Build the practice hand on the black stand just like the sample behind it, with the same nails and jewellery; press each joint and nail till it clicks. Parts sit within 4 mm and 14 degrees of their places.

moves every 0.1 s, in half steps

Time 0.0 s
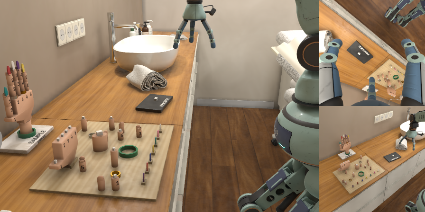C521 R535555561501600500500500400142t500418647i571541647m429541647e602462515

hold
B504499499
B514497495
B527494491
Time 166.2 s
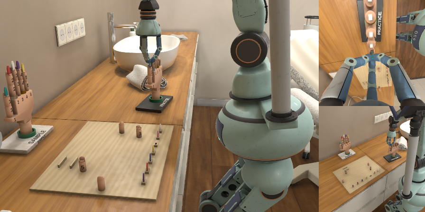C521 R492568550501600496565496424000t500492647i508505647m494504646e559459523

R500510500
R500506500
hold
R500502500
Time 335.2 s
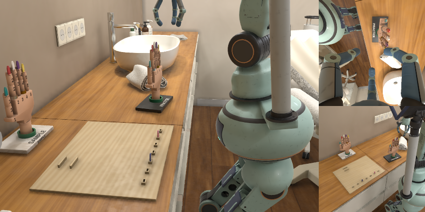C521 R514535566500600500433500574064t500460646i535520646m466520647e578458509

R510494492
hold
hold
hold
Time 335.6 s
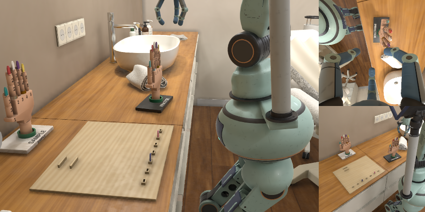C521 R515534565500600500433500574064t500460646i535520646m466520647e579458508

hold
hold
hold
hold
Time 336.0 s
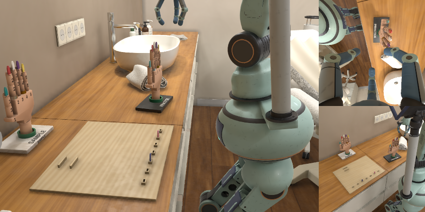C521 R515534565500600500433500574064t500460646i535520646m466520647e579458508

hold
hold
hold
hold
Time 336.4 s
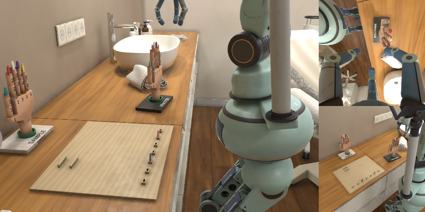C521 R515534565500600500433500574064t500460646i535520646m466520647e579458508

done
